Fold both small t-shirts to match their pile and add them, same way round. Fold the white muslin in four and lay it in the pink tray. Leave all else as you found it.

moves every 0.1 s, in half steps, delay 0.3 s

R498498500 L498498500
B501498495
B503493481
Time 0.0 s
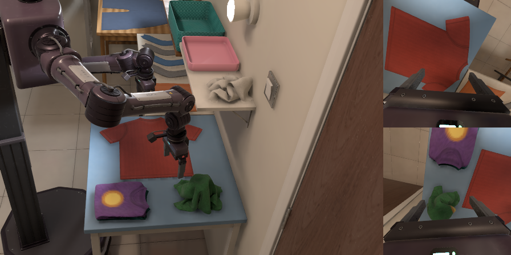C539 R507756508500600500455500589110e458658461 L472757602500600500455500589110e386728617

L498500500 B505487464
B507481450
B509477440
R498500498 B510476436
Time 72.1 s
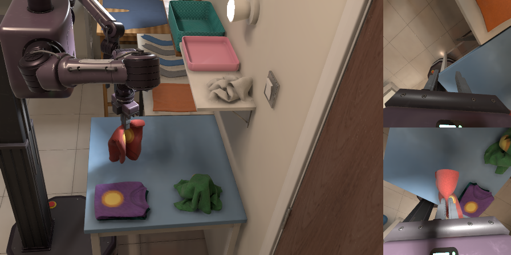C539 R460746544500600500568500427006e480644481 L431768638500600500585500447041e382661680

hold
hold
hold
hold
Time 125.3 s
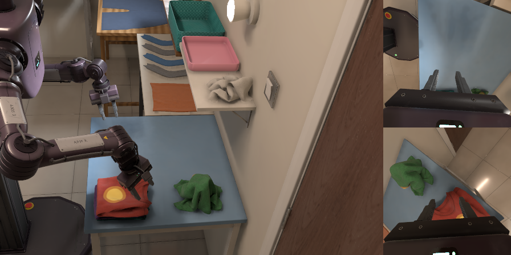C539 R485766485532594512443529423058e415675426 L439763580523596487595481526041e338729596

R518508513494486497500 L496500528e507502495
L496498510e507506519
Le508506528
R496498501500500500503 Le510506528
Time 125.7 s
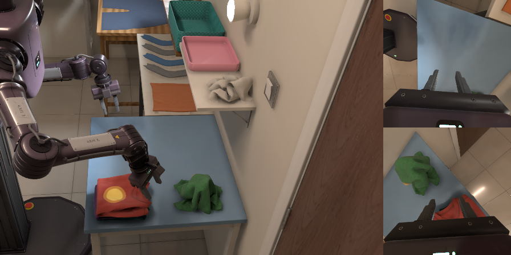C539 R494768489533594510459524412058e422678431 L439763590523596485594482529041e338728589

R509506507496492499500 L497500516500498500500
R526518516490480498500 L498500536498498502500
R537528522488474496500 L498500550498496502500e519500469
R539534522486472496500 L499500555498496500500e522502475
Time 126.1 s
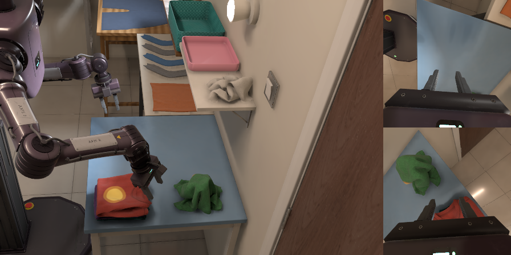C539 R494769489533594510460523411058e422679432 L439763591523596486594481529041e339729593

R526524516490480496500 L497500542498498500500e518504489
R509508507496490499500 Le511504508
R498498500498498500500 Le505504521
R501504504498496498500 L496500510
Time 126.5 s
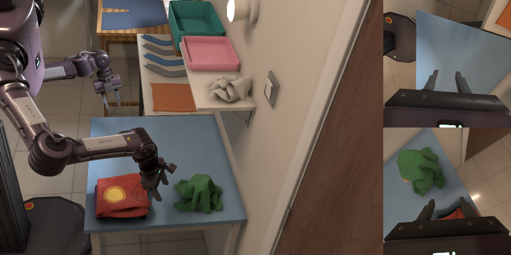C539 R502775493533594508479516404061e429683439 L439763601523596484593483532041e342729587

R518522513492484497500 L497500534500498500500e518506501
R533538521488476498500 L500500551498496500500e529508496
R537542524486474498500 L501500555496496499500
R531538521488474496500 L498500550498496502500
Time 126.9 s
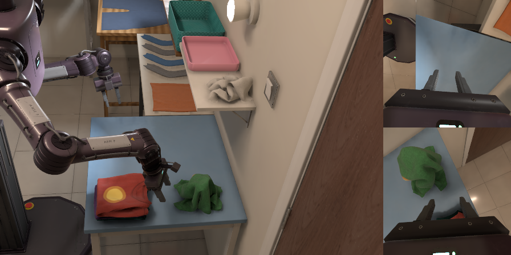C539 R503777494533594508484514402061e431684441 L439763604523596484593483532041e344730588

R520528513492480497500 L494498538
R511516508494488497500 L494498525500498500500
R503506505 L494498511
hold
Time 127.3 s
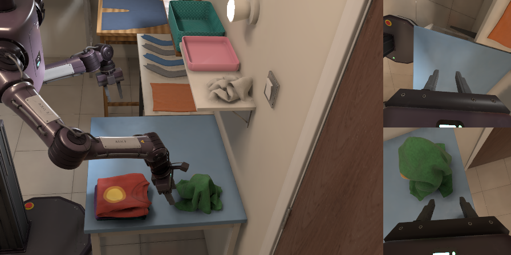C539 R511786498533594506503505400061e437687450 L439763615523596483592484535041e349731587

hold
hold
R500504500500498500500
R502510500
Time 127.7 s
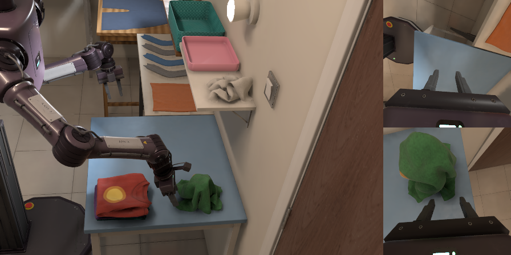C539 R512788499534594505507503400061e437688452 L439763617523596483592484535041e350731586

R506516503498496500500
R508522503498494500500
R510526504498494500500
R510526504498496500500
